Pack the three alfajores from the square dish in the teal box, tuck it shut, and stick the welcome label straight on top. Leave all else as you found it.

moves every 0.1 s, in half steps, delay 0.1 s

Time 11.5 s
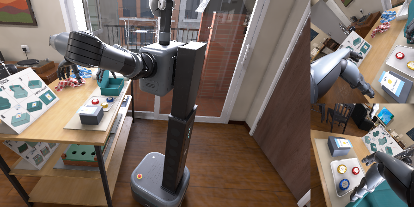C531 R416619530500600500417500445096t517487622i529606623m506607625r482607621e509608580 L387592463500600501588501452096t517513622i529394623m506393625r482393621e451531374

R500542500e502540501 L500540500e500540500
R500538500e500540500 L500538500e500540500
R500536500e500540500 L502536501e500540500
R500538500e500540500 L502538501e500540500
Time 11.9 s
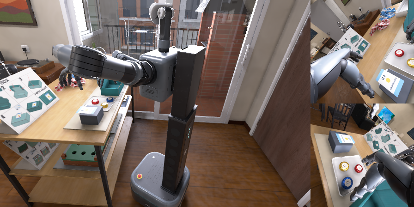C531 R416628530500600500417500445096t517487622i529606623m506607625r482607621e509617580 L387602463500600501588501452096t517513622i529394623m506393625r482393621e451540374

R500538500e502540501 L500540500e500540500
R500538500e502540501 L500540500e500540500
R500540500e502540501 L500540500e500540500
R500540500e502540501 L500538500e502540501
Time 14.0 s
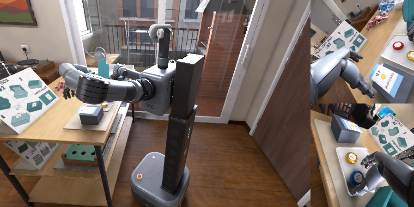C531 R416651530500600499417500445077t517499624i528593625m506593625r483593621e510637580 L387621463500600501588501452096t517513622i529394623m506393625r482393621e452559374

Rt500502500i500499500m500499500
R500504500t500499500i500499500m500497500r500497500
R500514500t500498499m500499500r500495500
R500524500t500513499i499493500m500495500
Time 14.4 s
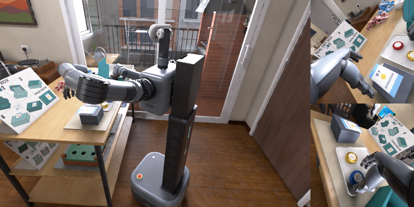C531 R416651530500600499417500445066t517506624i527588625m506589625r484590621e510638580 L387621463500600501588501452096t517513622i529394623m506393625r482393621e452559374

R499528502t500501500i500499500m500499500r500498500
R499528502t500513499i499491499m500494499
R502528501t500494500i500502500m500499500
R503524499m500501500
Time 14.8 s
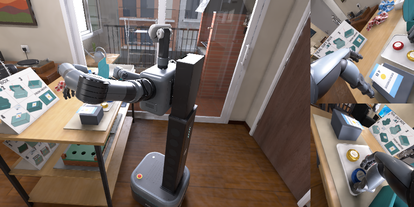C531 R415657531500600499417500445051t517515624i527582625m506585624r484587621e512640579 L387621463500600501588501452096t517513622i529394623m506393625r482393621e452559374

Rt500491500i500505500
Rm500501500
R500500500
Rt500495500
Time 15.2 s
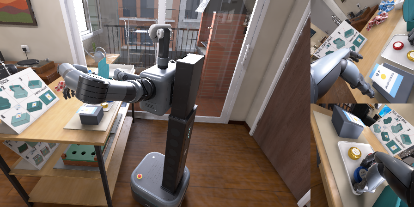C531 R415660530500600499417500445061t517509624i527587625m506587624r484587621e513640579 L387621463500600501588501452096t517513622i529394623m506393625r482393621e452559374

Rt500502500i500497500m500497500r500497500
Rt500509500i499491500m500491500r501491500
Rt500511500i499488500m500488500r501488500
Rt500505500i499488500m500488500r501488500
Rt501502500i500501500m500501500r500498500
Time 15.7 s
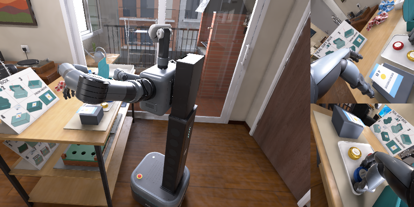C531 R416660530500600499417500445051t516512624i526579625m506580625r485577621e513640579 L387621463500600501588501452096t517513622i529394623m506393625r482393621e452559374

Rt501510499i500500499m500502499
Rt501516498i500499499m500501499
Rt501513498i500495499m500497499
R500496500t501512498i499491499m500493499r500498500
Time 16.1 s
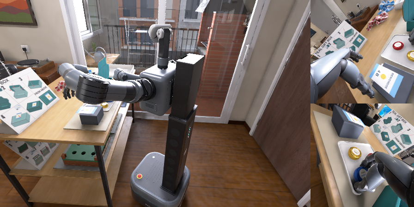C531 R416660530500600499417500445050t517515624i527581624m506582625r485576621e513640579 L387621463500600501588501452096t517513622i529394623m506393625r482393621e452560374

R500478500i499490499m500492499r500497500
R500456500
R499442502500502500500t501512499
R497438508500508500500
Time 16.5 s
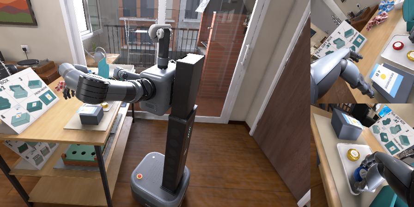C531 R416653530500600499416499445049t517515623i526579624m506581624r485574621e510638580 L387621463500600501588501452096t517513622i529394623m506393625r482393621e452559374

R493442517500520500500
R489450527500530500500
R488460535501536498500
R489470545501536498500
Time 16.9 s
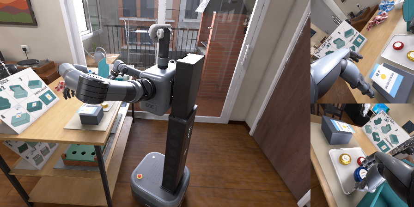C531 R414642535500600499408499460049t516514624i526579624m506580624r485574621e507634581 L387621463500600501588501452096t517513622i529394623m506393625r482393621e452559374

R488480567500536500500
R492490586500536500500
R495496596500534500500
R495498593502530501500
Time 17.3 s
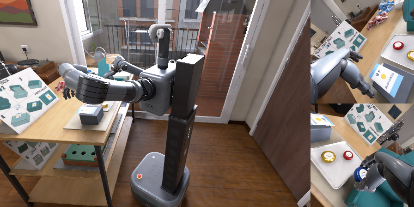C531 R412638548500600499401500484049t516514624i526579624m506580624r485574621e509633583 L387621463500600501588501452096t517513622i529394623m506393625r482393621e452559374

R495498572502524501500
R496498548503516499500
R499500523
R499500504500502500500t501514498i500493499m500495499
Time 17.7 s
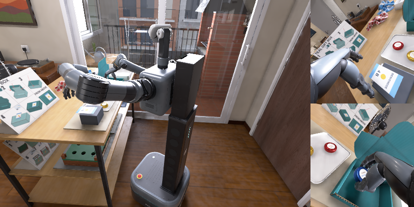C531 R411637565500600500400500502049t516514624i526579624m506580624r485574621e512632586 L387621463500600501588501452096t517513622i529394623m506393625r482393621e452559374

hold
hold
R498520499
R497542498
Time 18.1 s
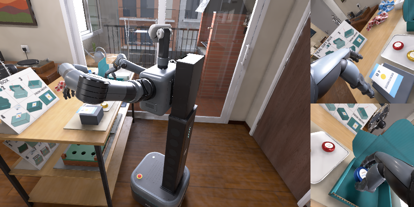C531 R411638565499600500400499503049t516515623i526579624m506581624r485574621e513632585 L387621463500600501588501452096t517513622i529394623m506393625r482393621e452559374

R497562498
R498574499
R500568500
R502552501
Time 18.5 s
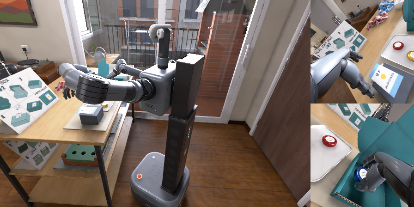C531 R410652564500600499400500503049t516515623i526579624m506581624r485574621e517637583 L387621463500600501588501452096t517513622i529394623m506393625r482393621e452560374

R503540499
R500528500
R500516500
hold
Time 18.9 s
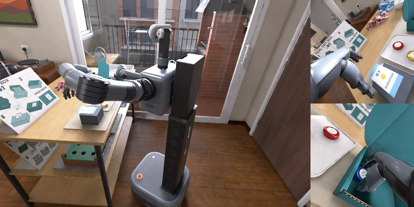C531 R410660565500600500400500503049t516515623i526579624m506581624r485574621e519639582 L387621463500600501588501452096t517513622i529394623m506393625r482393621e452559374

hold
R500500500t501510499i500495500m500496499
R500498500t500503500i500498500m500498500
Rt500499500i500501500m500501500r500501500
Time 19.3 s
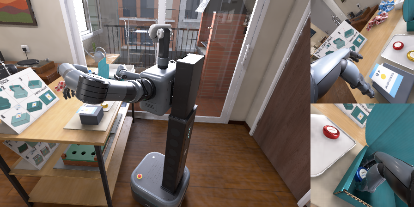C531 R410660565500600500400500503049t516515623i527580624m506581624r485574621e519639582 L387621463500600501588501452096t517513622i529394623m506393625r482393621e452560374

R500494500t500499500i500501500m500501500r500502500
R500478500t500499500i500502500m500502500r500503500
R500460500t500498500i500502500m500502500r500503500
R500438500t500494500i501505500m500506500r499507500
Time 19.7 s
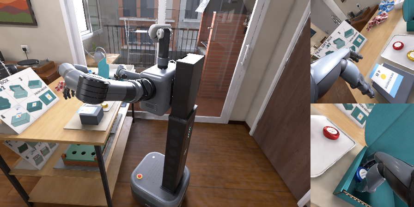C531 R410657565500600500400500503054t516512624i527582624m506583624r485576621e518638583 L387621463500600501588501452096t517513622i529394623m506393625r482393621e452559374

R499424497500498500500t501489500i501509500m500510500r499515500
R501426484500496500500t501491500m500507500
R502438468500492500500t500495500m500503500
R504462437500482500500t500499500
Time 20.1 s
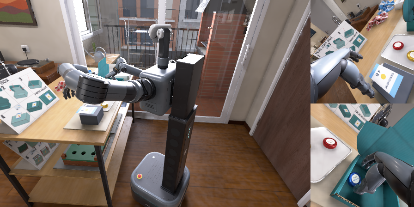C531 R410642562499600500400499501072t517503624i528590624m506592624r484590621e512633585 L387621463500600501588501452096t517513622i529394623m506393625r482393621e452559374

R505486411500476500500
R505498400500474500500
R504502399500476500500
R501508399498484499500
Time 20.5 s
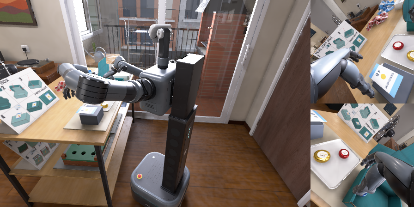C531 R411639543499600500401499483072t517502624i528591624m506591624r483591621e506634581 L387621463500600501588501452096t517513622i529394623m506393625r482393621e452560374

R498514400498490499500
R496518403
R495522405500498500500
R493528413
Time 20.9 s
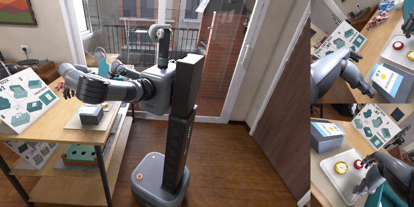C531 R411642521500600500403500477072t517502624i528591624m506591624r483591621e498636574 L387621463500600501588501452096t517513622i529394623m506393625r482393621e452560374

R494530426
R498534457
R500532486
R502522501
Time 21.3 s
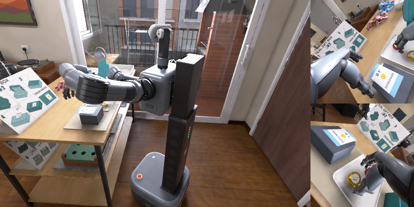C531 R410649508500600500403500476072t517502624i528591624m506591624r483591621e496639569 L387621463500600501588501452096t517513622i529394623m506393625r482393621e452560374

hold
hold
hold
R500512500t500505500i500496500m500495500r500496500
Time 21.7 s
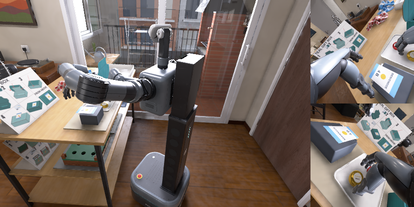C531 R410651509500600499403500476072t517502624i528591624m506591624r483591621e497639569 L387621463500600501588501452096t517513622i529394623m506393625r482393621e452560374

R499526502t500504500m500499500
R501532503t500501500m500498500r500499500
R502530501t500502500i500498500m500499500r500498500
R500528500t500507500i500495500m500497500
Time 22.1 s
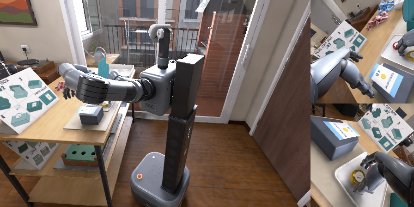C531 R410656509500600499403500476066t517505624i527587624m506589624r484588621e499641569 L387621463500600501588501452096t517513622i529394623m506393625r482393621e452559374

R500524500t500501500i500499500m500499500
R502514501i500501500m500499500
hold
Rt500499500
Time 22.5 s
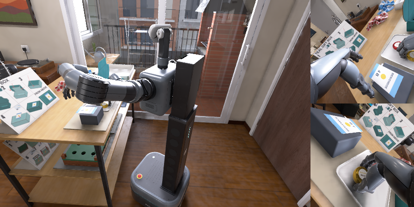C531 R410660509500600499403500476062t517508624i527585624m506587624r484587621e500642569 L387621463500600501588501452096t517513622i529394623m506393625r482393621e452559374

R500502500
Rt500502500i500496500m500497500r500497500
Rt500508500i499491500m500492500r501492500
Rt500512500i499487500m500488500r501488500
Rt500511500i499489500m500488500r501488500
Rt501501500i500499500m500502500r500497500
